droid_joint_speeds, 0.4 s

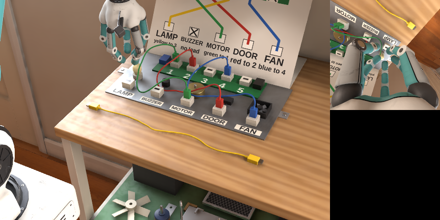R joints -6 23 101 0 55 -59, 593 57 942, 2 0 -100, 42 91 1, 37, tips 0 -32 146, 17 -5 147, 14 19 147, -14 19 147, -18 -6 146. Torso joints 613. Base. Camera -264 -532 1583, 68 39 -62, 47 -88 -4

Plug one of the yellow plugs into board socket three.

[-0.07, -0.12, 0.18, 0.00, -0.04, 1.79, 0.76, 0.000, 0.000, 0.000, 0.000, 0.000, 0.000, 0.000, 0.000, 0.000, 0.000, 0.000, 0.000, 0.000, 0.000, 0.000, 0.000, 0.000, 0.000, 0.000]
